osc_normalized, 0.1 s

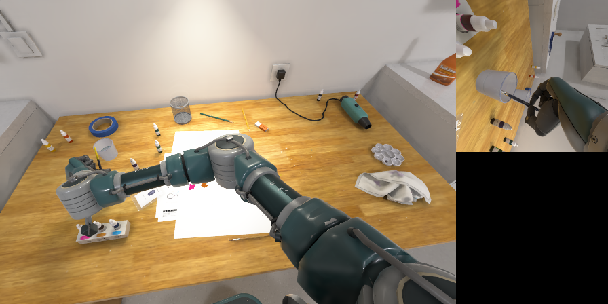R 577 245 112, 74 -31 -59, 39 92 -1, 0, tips 18 36 107, 19 53 108, 6 44 68, -10 41 60, -22 40 54. Base. Head -17 50. Camera 128 -23 613, 61 -19 -77, -29 -96 0

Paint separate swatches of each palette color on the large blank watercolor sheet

[0.023, 0.031, -0.002, 0.000, 0.000, 0.000, 1.00, 0.000, 0.000, 0.000, 0.000, 0.000, 0.000, 0.000, 0.000, 0.000, 0.000, 0.000, 0.000, 0.000, 0.000, 0.000, 0.000, 0.000, 0.000, 0.000, 0.000]
